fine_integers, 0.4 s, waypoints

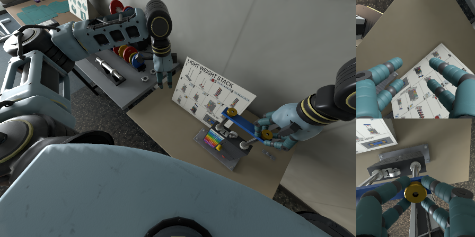R 315 -192 369, 0 0 -100, -54 -84 0, 14, tips 19 -15 131, 19 16 131, -19 16 131, -19 -15 131. L 443 201 328, 0 1 -100, 91 41 0, 37, tips 19 27 131, 19 -26 131, -19 -27 131, -19 26 131. Base. Camera 112 22 714, 42 15 -90, 34 -94 0
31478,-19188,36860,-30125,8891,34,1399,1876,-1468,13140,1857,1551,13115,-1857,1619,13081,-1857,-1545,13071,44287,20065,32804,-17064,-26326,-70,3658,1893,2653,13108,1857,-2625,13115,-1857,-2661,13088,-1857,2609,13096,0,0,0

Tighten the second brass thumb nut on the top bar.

31485,-19263,36847,-25473,18368,55,0,1877,-134,12523,1857,-332,12294,-1857,-219,12258,-1857,170,12371,44218,20028,32802,-17065,-26328,-72,3650,1897,2648,13112,1857,-2616,13121,-1857,-2626,13082,-1857,2574,13089,-50,71,3
